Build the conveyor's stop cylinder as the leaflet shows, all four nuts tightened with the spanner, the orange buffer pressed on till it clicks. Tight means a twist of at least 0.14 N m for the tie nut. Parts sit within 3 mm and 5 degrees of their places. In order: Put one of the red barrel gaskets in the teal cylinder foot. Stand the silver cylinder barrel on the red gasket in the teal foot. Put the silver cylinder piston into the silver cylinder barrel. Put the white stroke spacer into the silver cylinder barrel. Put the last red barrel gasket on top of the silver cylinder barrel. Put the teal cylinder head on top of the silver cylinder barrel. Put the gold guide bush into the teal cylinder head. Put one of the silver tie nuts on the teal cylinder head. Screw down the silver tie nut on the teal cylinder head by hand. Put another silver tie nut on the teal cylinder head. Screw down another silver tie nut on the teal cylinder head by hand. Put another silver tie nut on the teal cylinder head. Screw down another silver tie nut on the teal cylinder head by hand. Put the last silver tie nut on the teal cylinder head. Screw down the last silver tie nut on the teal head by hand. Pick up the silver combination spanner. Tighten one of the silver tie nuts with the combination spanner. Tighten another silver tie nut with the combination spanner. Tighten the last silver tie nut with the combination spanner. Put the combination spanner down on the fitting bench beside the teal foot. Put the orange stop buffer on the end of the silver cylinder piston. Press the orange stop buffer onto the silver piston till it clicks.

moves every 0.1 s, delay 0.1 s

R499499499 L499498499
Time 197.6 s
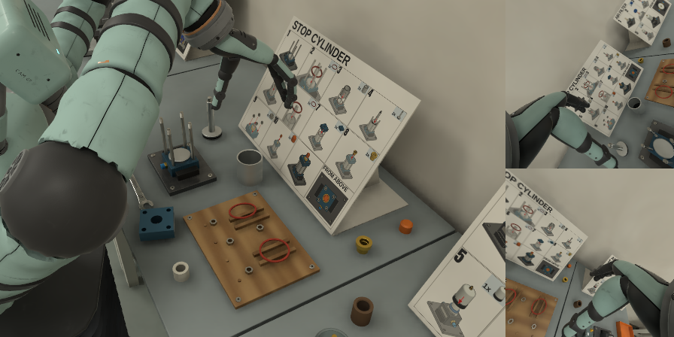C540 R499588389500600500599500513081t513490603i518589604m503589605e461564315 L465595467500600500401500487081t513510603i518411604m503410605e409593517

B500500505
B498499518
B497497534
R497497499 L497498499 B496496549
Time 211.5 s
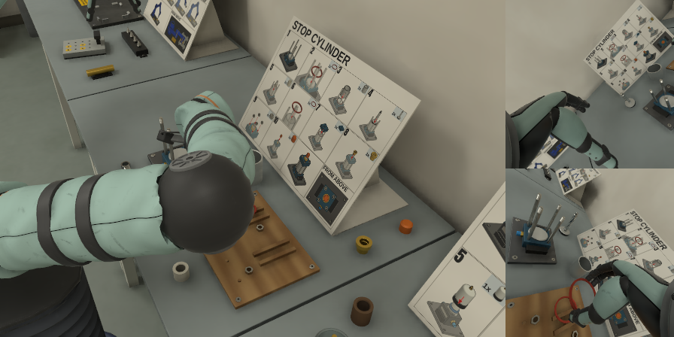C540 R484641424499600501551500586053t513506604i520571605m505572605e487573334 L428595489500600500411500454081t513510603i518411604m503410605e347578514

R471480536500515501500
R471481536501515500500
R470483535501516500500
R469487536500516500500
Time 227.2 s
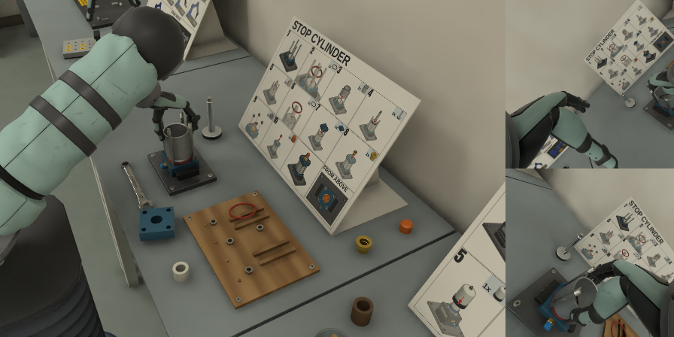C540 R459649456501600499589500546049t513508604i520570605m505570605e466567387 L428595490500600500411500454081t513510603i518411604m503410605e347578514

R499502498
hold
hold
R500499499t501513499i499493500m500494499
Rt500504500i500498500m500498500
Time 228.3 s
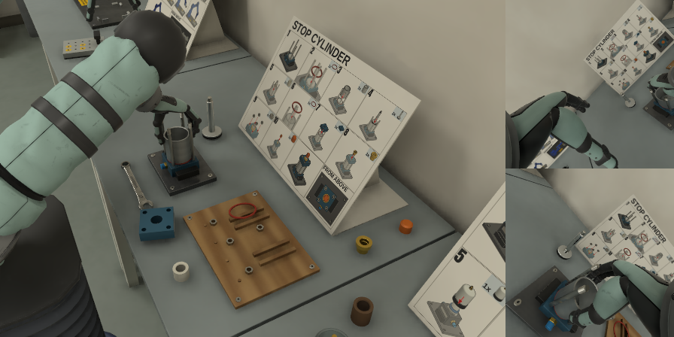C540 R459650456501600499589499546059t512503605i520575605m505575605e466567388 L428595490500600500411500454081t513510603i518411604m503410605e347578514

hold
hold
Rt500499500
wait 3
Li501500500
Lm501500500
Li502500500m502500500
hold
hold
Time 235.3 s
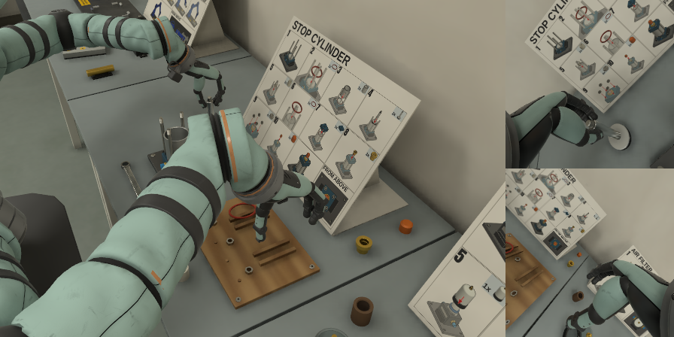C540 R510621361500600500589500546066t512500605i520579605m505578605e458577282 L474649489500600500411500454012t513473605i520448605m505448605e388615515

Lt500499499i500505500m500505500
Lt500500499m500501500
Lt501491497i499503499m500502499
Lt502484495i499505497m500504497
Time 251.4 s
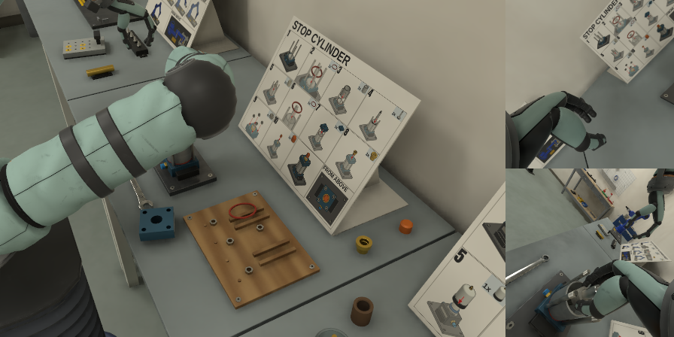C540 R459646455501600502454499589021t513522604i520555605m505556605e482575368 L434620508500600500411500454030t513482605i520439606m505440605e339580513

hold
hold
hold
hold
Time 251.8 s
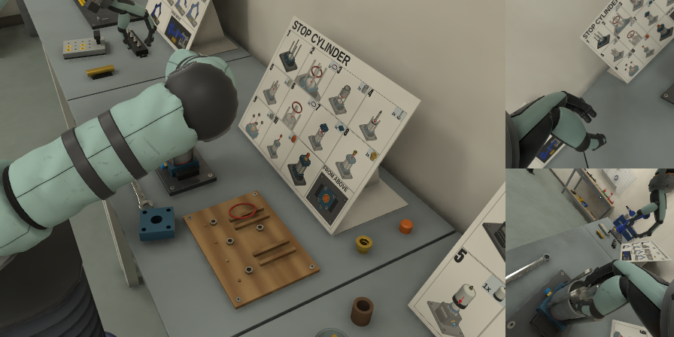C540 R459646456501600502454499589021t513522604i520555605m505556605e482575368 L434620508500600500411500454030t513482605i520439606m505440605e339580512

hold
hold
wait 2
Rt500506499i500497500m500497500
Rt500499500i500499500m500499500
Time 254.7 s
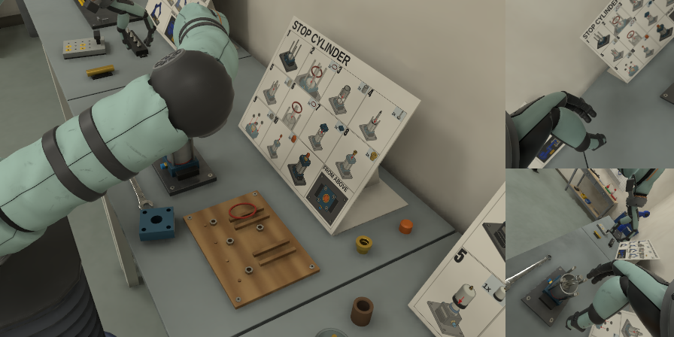C540 R472628441505600494455508589068t512499605i520579606m505579606e483568353 L434620508500600500411500454030t513482605i520439606m505440605e340580513

R529522468496500499500
R528521468496500498500
R528521468497500498500
R528523468497500498500
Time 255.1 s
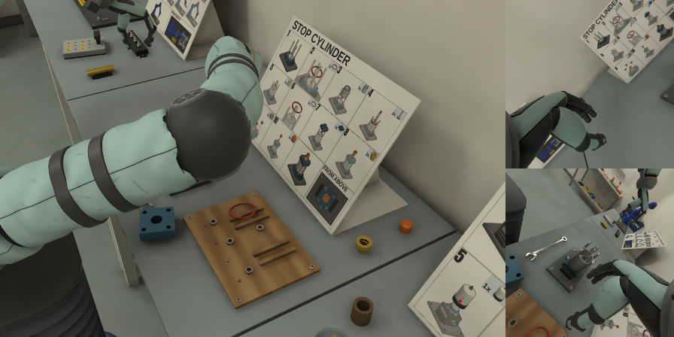C540 R484637428507599490455512588068t512499605i520579606m505579606e487573343 L434620508500600500411500454030t513482605i520439606m505440605e339580512

R525529471496500498500
R521534476496500498500e505516492
R515535484496500499500e504514500
R508533490497500499500
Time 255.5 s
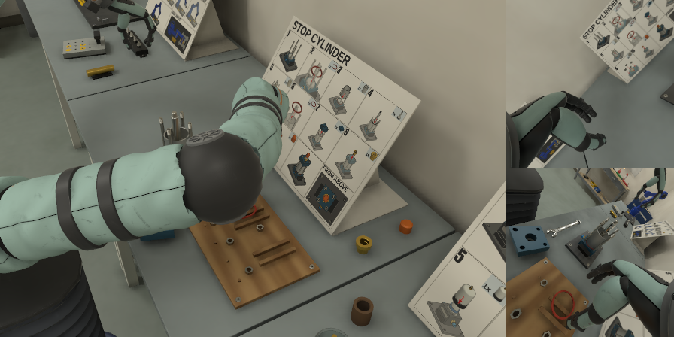C540 R493652418508598484455518587068t512499605i520579606m505579606e489580338 L434620508500600500411500454030t513482605i520439606m505440605e339580512

R503525495498500498500
R500515498
R499506499
hold
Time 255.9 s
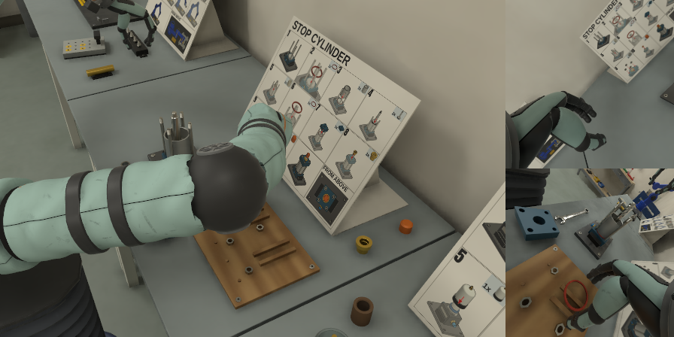C540 R494660417510598482455520587068t512499605i520579606m505579606e490584339 L434620508500600500411500454030t513482605i520439606m505440605e339580512

hold
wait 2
R500499500
hold
hold
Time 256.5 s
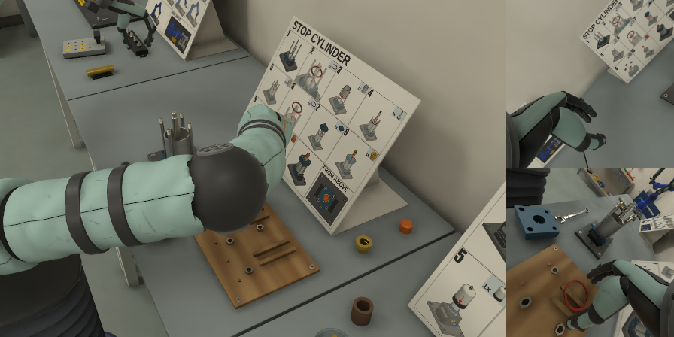C540 R495661417510598482455520587068t512499605i520579606m505579606e490584340 L434620508500600500411500454030t513482605i520439606m505440605e339580512

hold
R499503499
R499508499
R499510499
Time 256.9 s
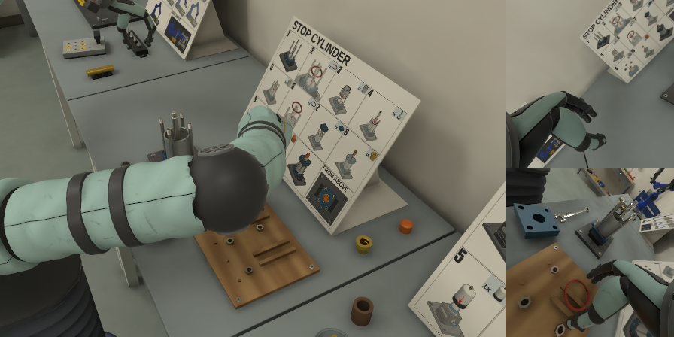C540 R494663417510598482455520587068t512499605i520579606m505579606e491585340 L434620508500600500411500454030t513482605i520439606m505440605e339580512

R499510499
R500507497
R501503495500500500500
R502500494
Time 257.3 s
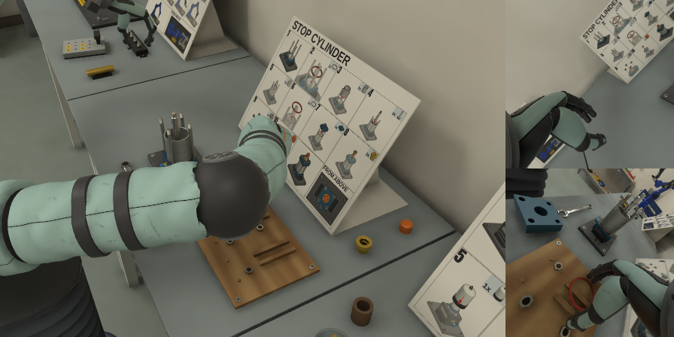C540 R495666416510598482455520587068t512499605i520579606m505579606e491588340 L434620508500600500411500454030t513482605i520439606m505440605e339580512

R502499494
R502498494
R502498493
R501498495
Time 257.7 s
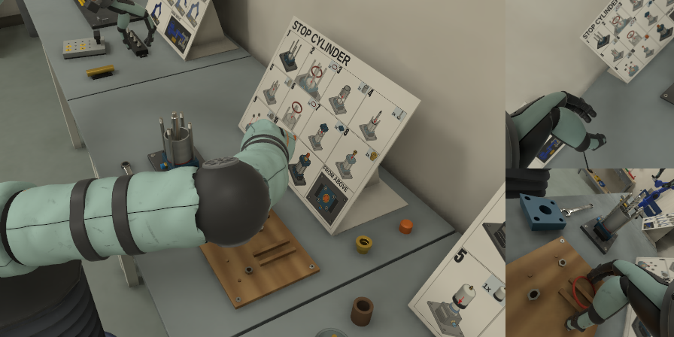C540 R496666414510598482455520587068t512499605i520579606m505579606e491588338 L434620508500600500411500454030t513482605i520439606m505440605e339580512

R500497497
R499493500
R498490502
R498490502502502501500
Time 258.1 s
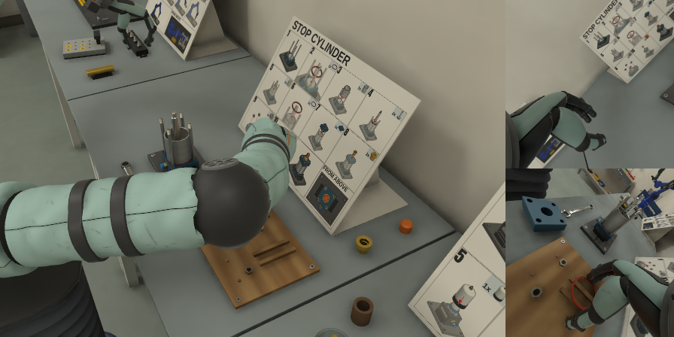C540 R496663414509598482455520587068t512499605i520579606m505579606e491587337 L434620508500600500411500454030t513482605i520439606m505440605e339580512

R499492500504505502500
R500494498506509502500
R500495498509511503500e499500486
R500497498509510503500
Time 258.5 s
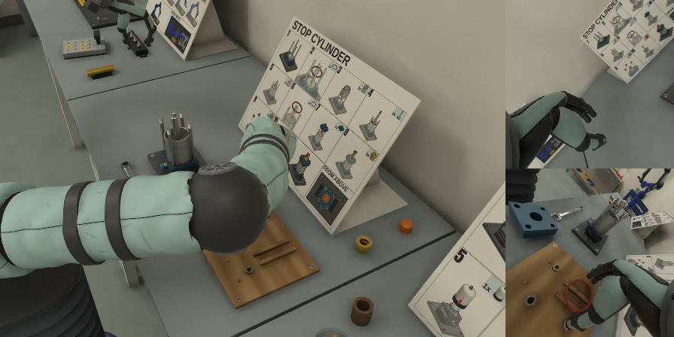C540 R496662415505599490466511593068t512499605i520579606m505579606e490586332 L434620508500600500411500454030t513482605i520439606m505440605e339580512

R500498498507509503500
R499498498506507503500
R499498498505505502500
R499498499503503501500
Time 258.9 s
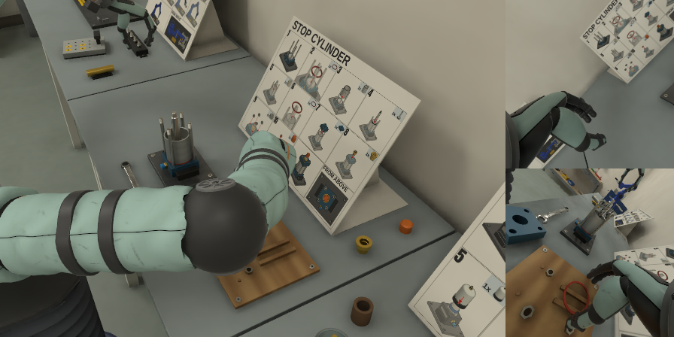C540 R496661414500600500476501597068t512499605i520579606m505579606e490587327 L434620508500600500411500454030t513482605i520439606m505440605e339580512

hold
hold
R500503500
R500507500500499499500
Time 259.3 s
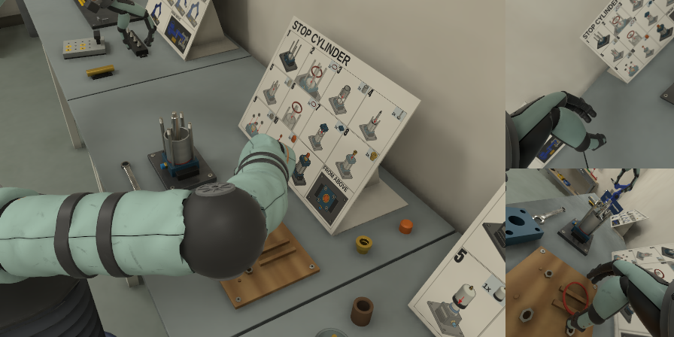C540 R496662415500600500477500597068t512499605i520579606m505579606e490587327 L434620508500600500411500454030t513482605i520439606m505440605e339580512

R500509500
R500510500500499500500
R499509500
R499506500
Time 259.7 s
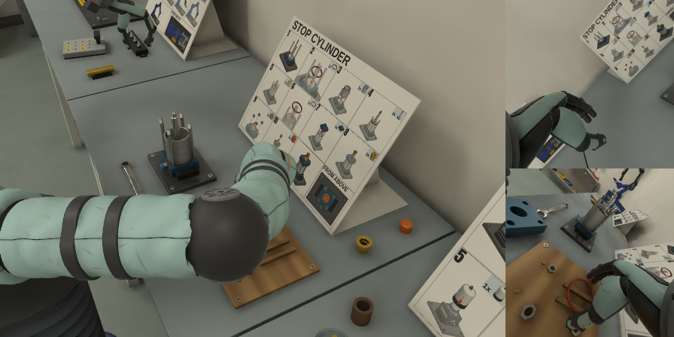C540 R496667415500600500476500597068t512499605i520579606m505579606e491591329 L434620508500600500411500454030t513482605i520439606m505440605e339580512

R500502499
hold
R499499499
hold
hold
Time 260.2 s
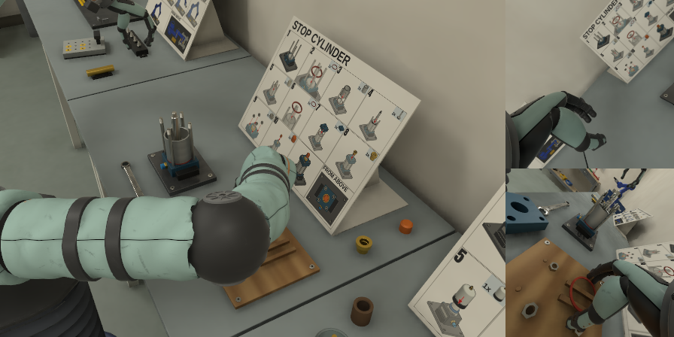C540 R496668415500600500476500597068t512499605i520579606m505579606e491591329 L434620508500600500411500454030t513482605i520439606m505440605e339580512

hold
Rt500505500i500496500m500496500
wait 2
Rt500504500i500497500m500495500
Rt500505500i500496500
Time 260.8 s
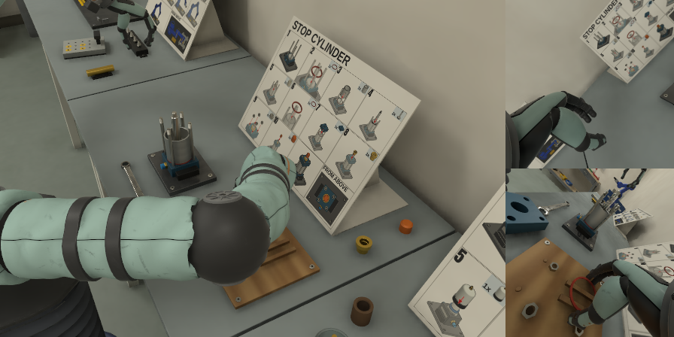C540 R496668415500600500476500597057t513505605i520575606m505574606e491591329 L434620508500600500411500454030t513482605i520439606m505440605e339580512

Rm500495500
Rt500504500i500496500m500495500
Rt500499500i500496500m500500499
Rt500502500i499500500m500499499
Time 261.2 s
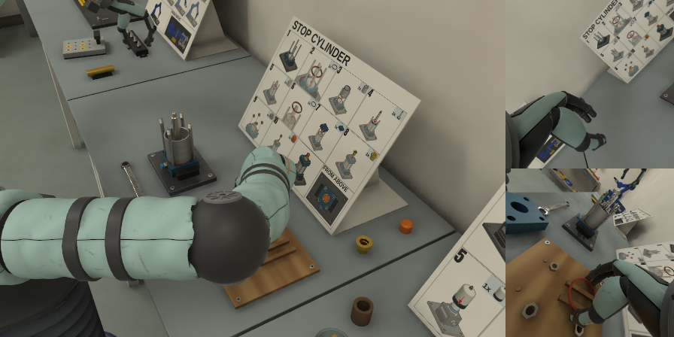C540 R496668415500600500476500597053t513506605i521572606m505571606e491591329 L434620508500600500411500454030t513482605i520439606m505440605e339580512

Rt500503500
Rt500504500m500498500
hold
hold
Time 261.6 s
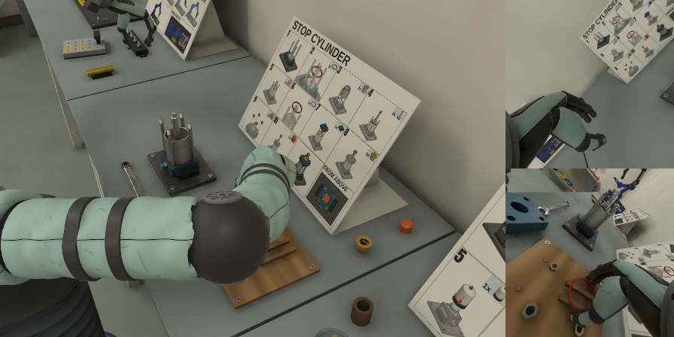C540 R496668415500600500476500597053t513507605i520573606m505571605e491591329 L434620508500600500411500454030t513482605i520439606m505440605e339580512

R499492499
R499486499500501500500
R498480500500505500500
R496476502500510500500e496476504
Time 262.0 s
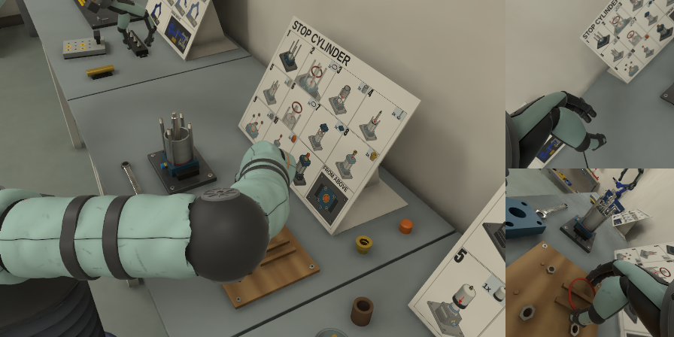C540 R496663415500600500479500598053t513507605i520573606m505571605e490588328 L434620508500600500411500454030t513482605i520439606m505440605e339580512

R492474507500515500500e493464510
R488472513500517500500
R483472518500518500500
R480476519499518501500e480452536
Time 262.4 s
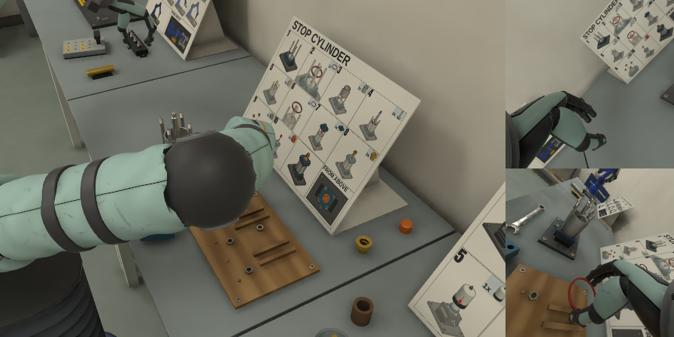C540 R490650422500600500507500600053t513507605i520573606m505571605e485569336 L434620508500600500411500454030t513482605i520439606m505440605e339580512

R479476520500518501500e480462532
R479476521500519500500e486478523
R479476521500519500500
R480477520501519500500
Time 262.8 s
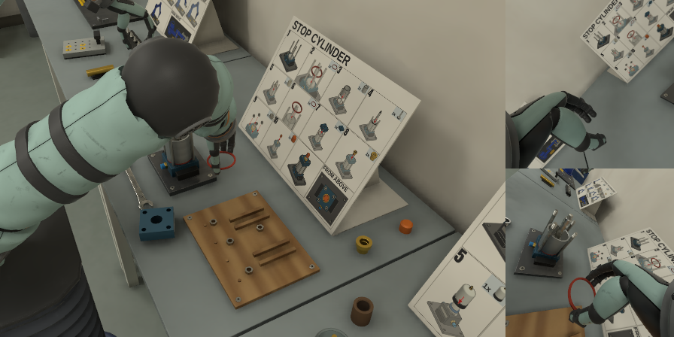C540 R481640432500600500535500594053t513507605i520573606m505571605e477556347 L434620508500600500411500454030t513482605i520439606m505440605e340580513

R480477520501518500500
R479477520500518501500
R478479521500518501500
R478482522501518500500
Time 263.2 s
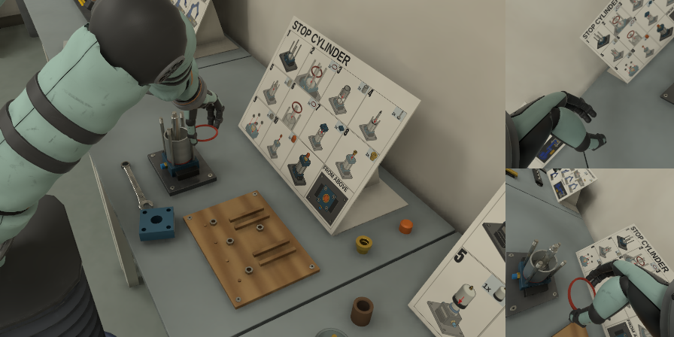C540 R473632440499600500556501583053t513507605i520573606m505571605e468547359 L434620508500600500411500454030t513482605i520439606m505440605e339580513

R477488523501518500500
R476492524500518500500e476497536
R476496524500518500500e476501536
R478501522501517500500
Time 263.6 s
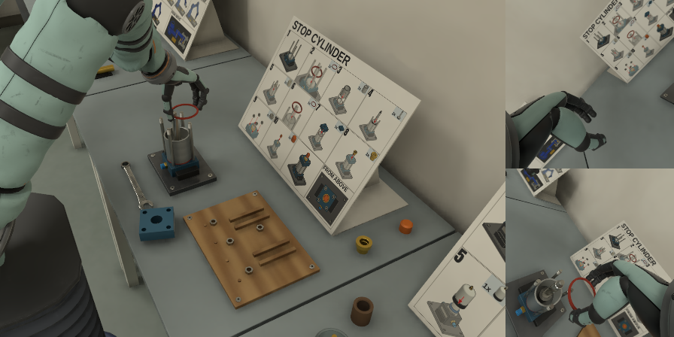C540 R462629453499600501579501561053t513507605i520573606m505571605e456544374 L434620508500600500411500454030t513482605i520439606m505440605e340580513

R486507514501513499500
R493512505501508500500
R498514500t499502500i501500500
R500512498500501500500
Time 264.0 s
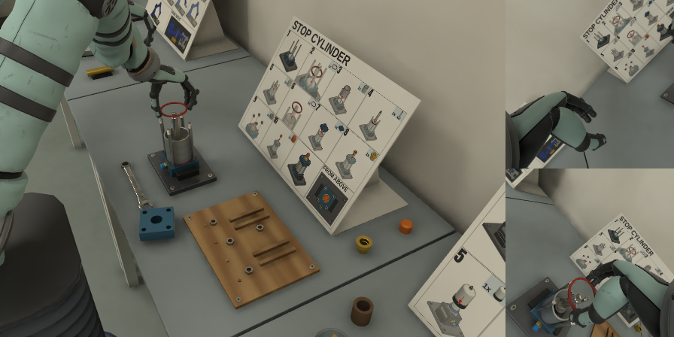C540 R459634456499600501585500552053t513507604i520573606m505571605e450546383 L434620508500600500411500454030t513482605i520439606m505440605e340581513

R500506498
hold
L499498499
hold
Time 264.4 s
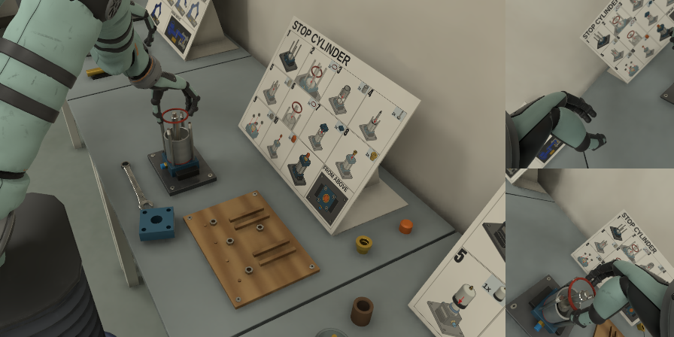C540 R459636456499600501586500552053t512507604i521573606m505571605e449546384 L434620508500600500411500454030t513482605i520439606m505440605e340580513

R500499498
R499502498
R499504498
R499505498
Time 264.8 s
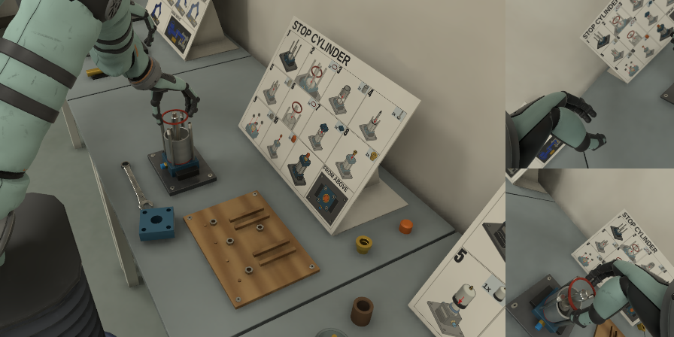C540 R459637456499600501586500552053t512507604i521573606m505571605e449547384 L434620508500600500411500454030t513482605i520439606m505440605e340581513

R499506498
R500509498
R500512498t501503500i499499500
R499513498
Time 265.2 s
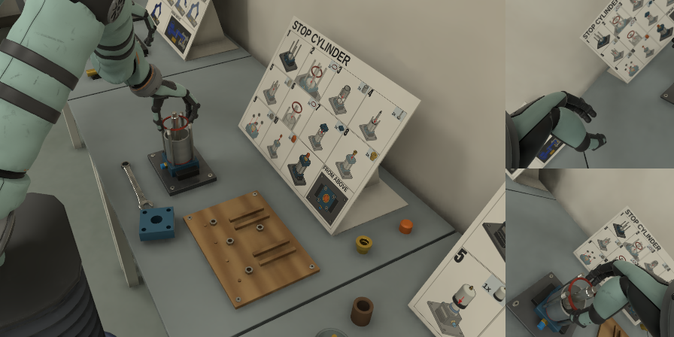C540 R459643455499600501586500552053t512507604i520573606m505571605e450549387 L434620508500600500411500454030t513482605i520439606m505440605e340581513

R499512499
R499509499
R500506499
R500503498
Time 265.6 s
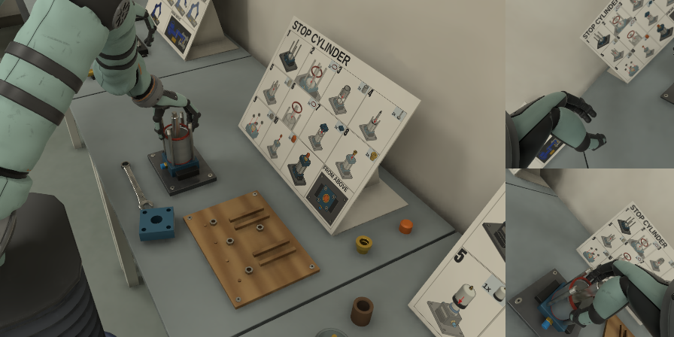C540 R459647455499600501586500552053t513507604i520573606m505571605e450552389 L434620508500600500411500454030t513482605i520439606m505440605e340581513

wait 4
Rt500501500m500499500
Rt500501500i500501500m500500501
Rt500499500m500501500
Rt500498500i500502500m500502500
Rt500497500i500503500m500503499
Rt500496500i500503500m500503500
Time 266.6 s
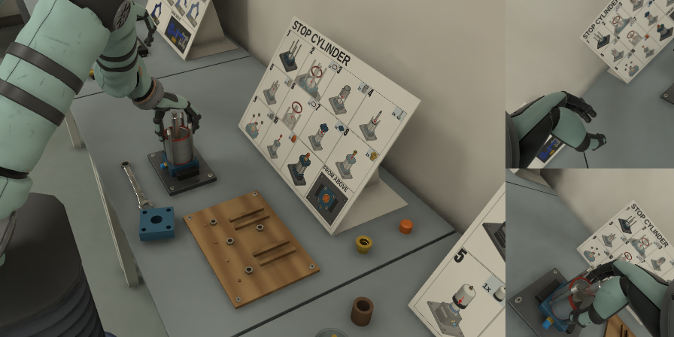C540 R459647455499600501586500552055t513506604i520574606m505573606e450552389 L434620508500600500411500454030t513482605i520439606m505440605e340581513

Rt500496500m500504500
hold
hold
hold
R499492499 L499499494500502500500t500502500i500498500m500497500
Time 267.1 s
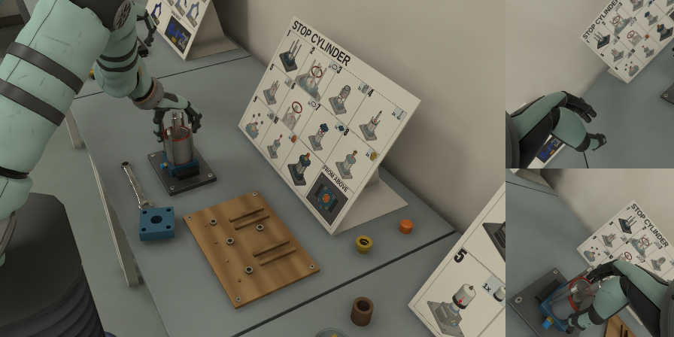C540 R459647455499600501586500552063t513502604i520577606m505577606e450552389 L434620508500600500411500454030t513482605i520439606m505440605e340581513

R499485499 L498501488500505500500t500508500i500492500m500492500
R500478498 L495503479501510500500t500513500i500487500m500487500
R500473498 L494505470500514500500t500517500i500483500m500483500
R500470496 L494506465500517500500t500518500i500482500m500482500
